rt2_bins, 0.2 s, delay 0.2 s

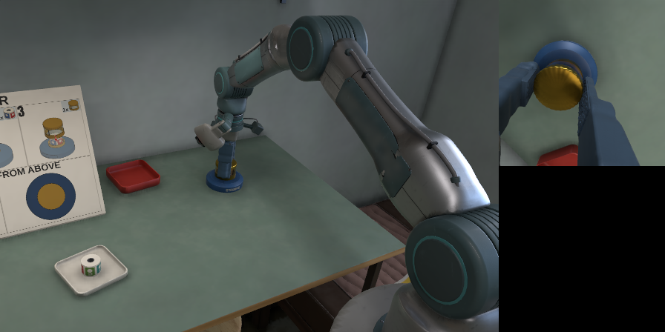R 737 -94 889, 1 0 -100, -76 65 -1, 55. Base. Camera -185 537 1553, 69 -53 -50, -56 -82 11

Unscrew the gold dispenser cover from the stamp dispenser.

0 128 119 128 129 128 213 127 128 128 128
